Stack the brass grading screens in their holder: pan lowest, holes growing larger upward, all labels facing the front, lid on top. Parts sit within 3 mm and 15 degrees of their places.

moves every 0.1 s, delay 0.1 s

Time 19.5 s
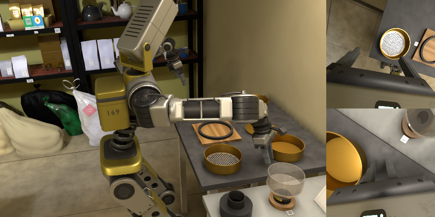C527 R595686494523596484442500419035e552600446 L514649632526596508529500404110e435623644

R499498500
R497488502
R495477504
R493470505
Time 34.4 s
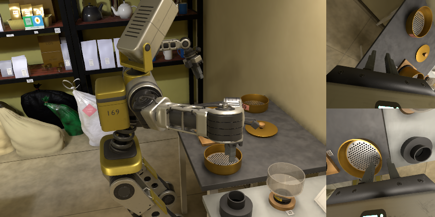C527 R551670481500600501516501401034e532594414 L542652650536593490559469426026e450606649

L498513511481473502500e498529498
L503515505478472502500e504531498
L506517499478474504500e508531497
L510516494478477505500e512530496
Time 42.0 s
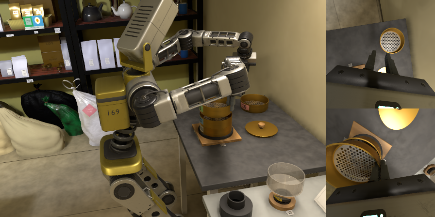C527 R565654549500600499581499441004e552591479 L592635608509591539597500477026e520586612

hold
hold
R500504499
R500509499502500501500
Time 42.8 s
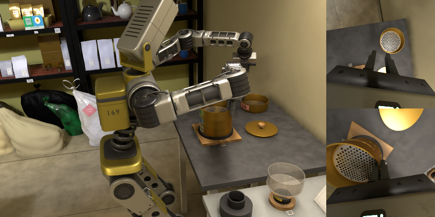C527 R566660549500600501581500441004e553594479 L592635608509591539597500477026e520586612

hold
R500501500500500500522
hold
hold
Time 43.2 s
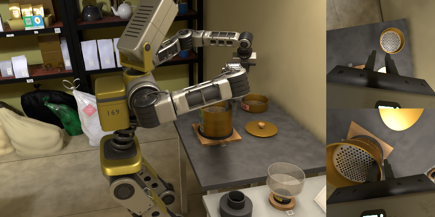C527 R566661549500600500581500441026e553594479 L592635608509591539597500477026e520586612

hold
R500491500 L501508504500500500503
R500474500 L502522510
R504466494501501499506 L503537517
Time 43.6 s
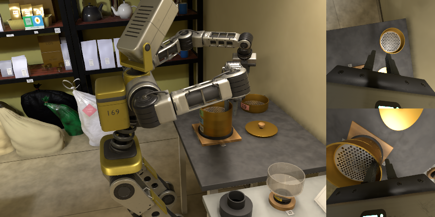C527 R566658549500600501581500441026e553593479 L593637609509591539597500477029e520587613

R511471483503503496500 L504546520
R520482471506506494509 L505550521500500500504
R527492460509508492500e499493448 L506551522e503525502
R531499455510508491509e495498441 L505550522e504524501
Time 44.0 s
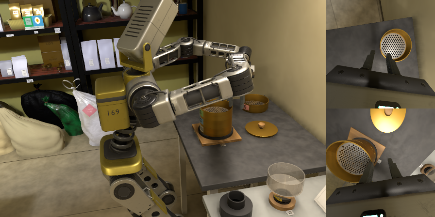C527 R570648543505600505578499438041e552587469 L594654616509592539597500477033e521597616

R532501453511508490500e492503441 L505548521e503525498
R531501454510509490508 L504543519e504524497
R530500454510509490500 L504536516
R525500461508507492504 L503529513
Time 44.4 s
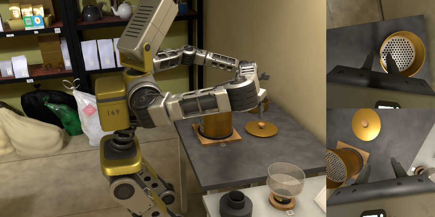C527 R585647521523595520568499427058e549588445 L596677626509592539597500477033e522607615

R518500471506505494500 L502522509
R511500484503503497500 L502515506
L501507503
R501501499
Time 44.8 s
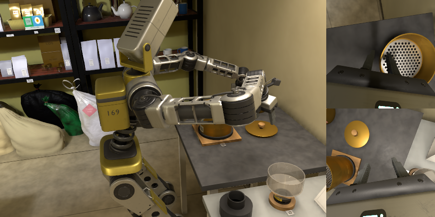C527 R592647510531591526563500423062e544592431 L597685630509592539597500477033e523614613

hold
R500500500 L500499501500499500467
hold
L500500500
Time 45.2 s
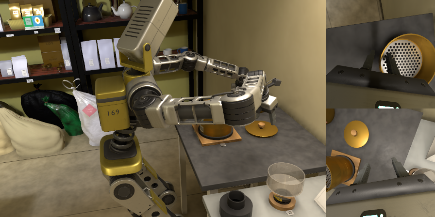C527 R592648510531592526563500423062e544592431 L597685630509591539597500478019e523614613

hold
R500500500
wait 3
L496486497
L491470492500501500500
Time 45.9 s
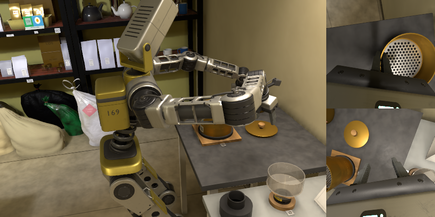C527 R592647510531592526563500423062e544592431 L597685630509592539597500478005e523614612

L485459484500503499500
L477458476500505499500e481466525
L472460472500506499500e479467523
L470461472500505499500e480472519
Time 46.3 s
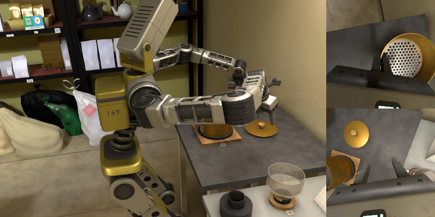C527 R592647510531592526563500423062e544592431 L591671624510591539596501473005e518603621

L470462471499505500500e481476515
L471462471499505500500e484478511
L471462471499505500500e485479508
L470462471500505499500e486480506
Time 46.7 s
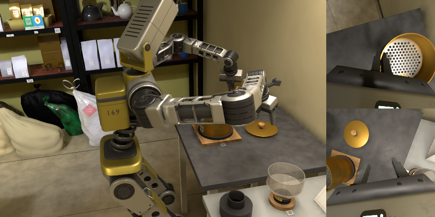C527 R592647510531592526563500423062e544592431 L578656612514591538594501465005e510593628

L468466469500506500500e488482504
L467472467499506500500e490484503
L464482464499506500500e493487501
L462491462500507499500e496490499
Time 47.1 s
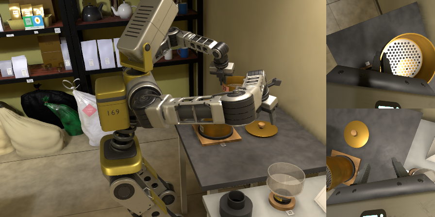C527 R592647510531592526563500423062e544592431 L566644601516591537591501458005e505585630

L460496461500507500500e500492496
L460498461499507500500e503492493
L462500463499508500500e505490491
L465502466499507500500
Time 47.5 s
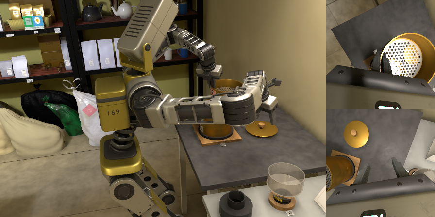C527 R592648510531592526563500423062e544592431 L548640583520591535586501449005e505582628

L475507475499505500500
L486511485
L494508493
hold
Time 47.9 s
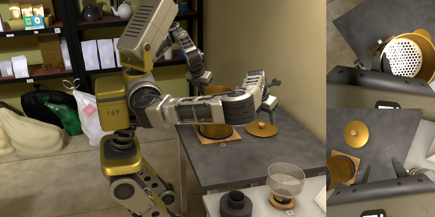C527 R592647510531592526563500423062e544592431 L538643574523591534582501442005e508580624

hold
hold
L501504500499500498500
L501509500499501498500
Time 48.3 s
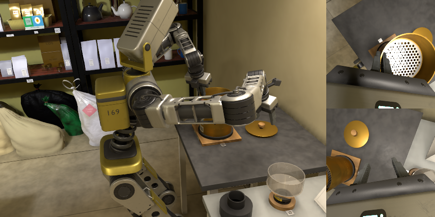C527 R592647510531592526563500423062e544592431 L537644572523592533582501442005e509580623

L500511501
L500510501499501499500
L500506500
hold
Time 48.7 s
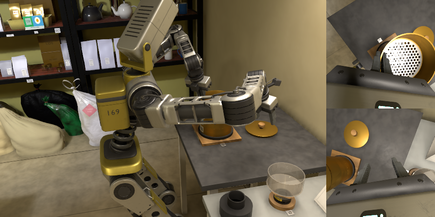C527 R592647510531592526563500423062e544592431 L537648573524592532581499441005e509583624

hold
L500500500500500500522
hold
hold
hold
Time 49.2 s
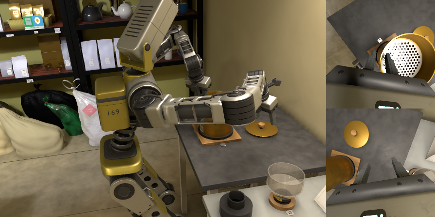C527 R592647510531592526563500423062e544592431 L537649573524592532581499441027e510583624

R502502509 L498493497
R505505524 L495481493
R508509539 L494472496500501500503
R510511549 L495471505499502501500
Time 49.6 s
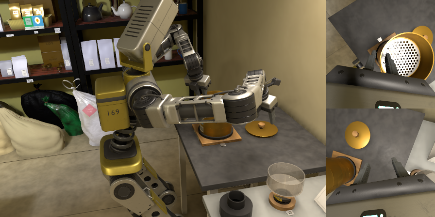C527 R593648514531592526564500423062e547592435 L536645571524592532581499441027e509581623

R511512554501500499500 L497478519497505503510
R512511555e512504552 L499490535495508506500
R512511554 L500499545494511507510
R511512555 L500502548494512507500
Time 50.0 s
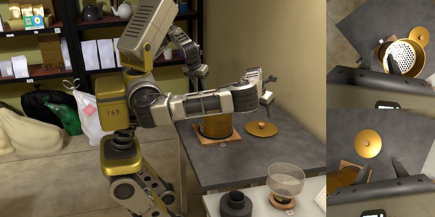C527 R598653536531591526563500423062e553594456 L535636579522594527576500435040e499581632

R510520548 L501501548494512507509
R508531536 L501500548494511507500e456519521
R505535522 L501501547495511506509
R503530510 L500501544495511506500
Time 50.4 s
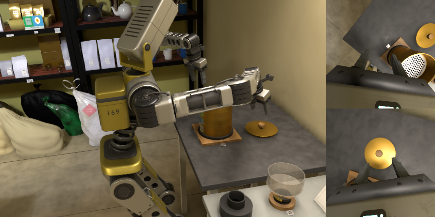C527 R602662556531591526563500423062e554601477 L535637599516598514564500424059e479591645

R501519502 L500501537496509505503
R501508499 L500500526497506504500
L500500515499504502500
hold
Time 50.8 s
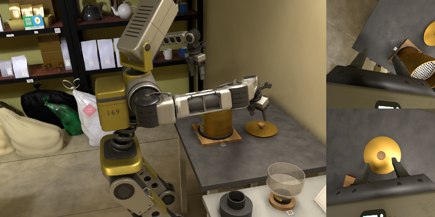C527 R602671559532591526563500423062e554606481 L535637615510599505554499416071e469597648

hold
hold
hold
R504511503
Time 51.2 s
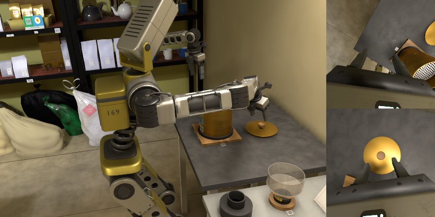C527 R602671559532591526563500423062e554606481 L535637616509599505553499415071e468597649

R508522506499501500500
R509529508
R509526507
R507522506
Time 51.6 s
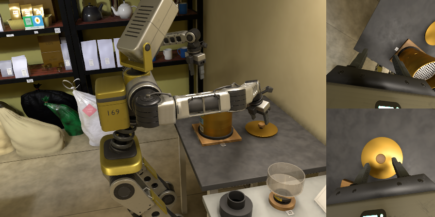C527 R605678561532591525563500422062e553611486 L535637616509599505553499415071e468597649

R506517505
R503509503
R501503501
hold
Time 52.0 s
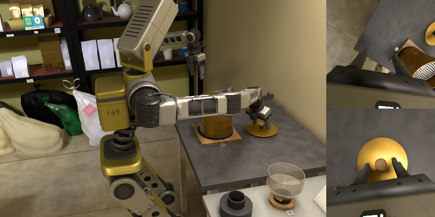C527 R607686563532592525563500422062e551617491 L535637616509599505553499415071e468597649

R500500499500500500460
R500500500500500500460
R501499500500500500460
R500500500500500500469
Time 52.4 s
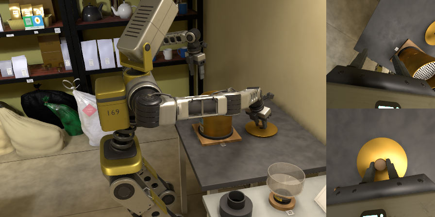C527 R607686563532591525563500422031e551617491 L535637616509599505553499415071e468597649

hold
hold
R500484500
R500468500
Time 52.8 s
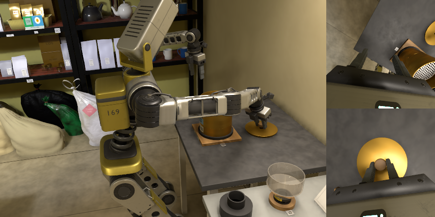C527 R607686563532592525563500422031e551617491 L535637616509599505553499415071e468597649

R499454500
R497449500
R496446500
R493447500
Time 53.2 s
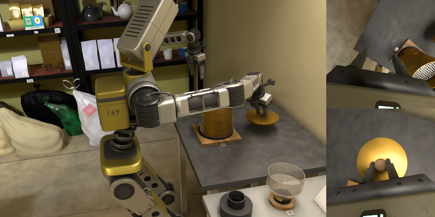C527 R607666562532591525563500422031e552607488 L535637616509599505553499415071e468597649

R488449500
R483450500
R479452499
R476454499
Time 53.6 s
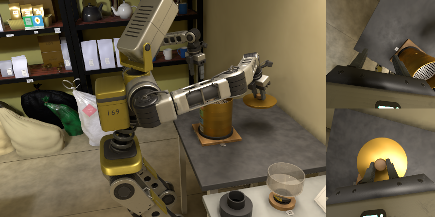C527 R602647563532591525563500422031e552595484 L535637616509599505553499415071e468597649

R467464499
R458475499e495475486
R452488498e495478486
R449496498
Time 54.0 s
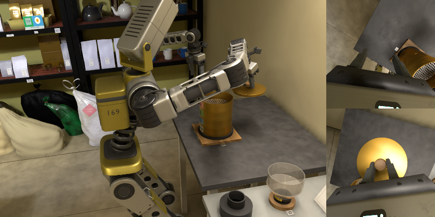C527 R586631562532591525563499422031e550584479 L535637616509599505553499415071e468597649

R447500498
R447500498
R449502498
R454504499
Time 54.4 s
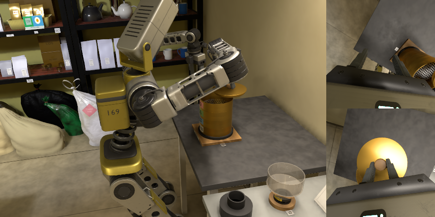C527 R564631561532591525563499422031e548577475 L535637616509599505553499415071e468597649

R467508500
R482511500
R493508500
hold
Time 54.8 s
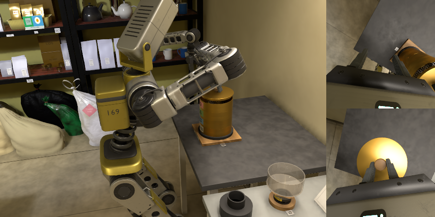C527 R552634561532591525563499422031e547575476 L535637616509599505553499415071e468597649

hold
R500505500
R499511499
R499513499
R500511500
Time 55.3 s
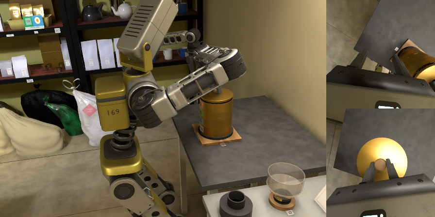C527 R552636561532591525563500422031e548576477 L535637616509599505553499415071e468597649

R500506500
hold
hold
R500501500500500500521
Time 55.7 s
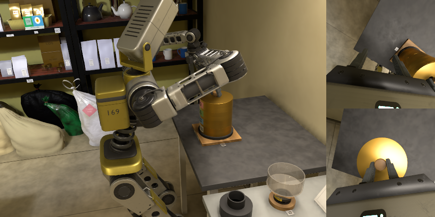C527 R551639561532591525563500422031e548578477 L535637616509599505553499415071e468597649

hold
R500501500
hold
R499498499
R496486496
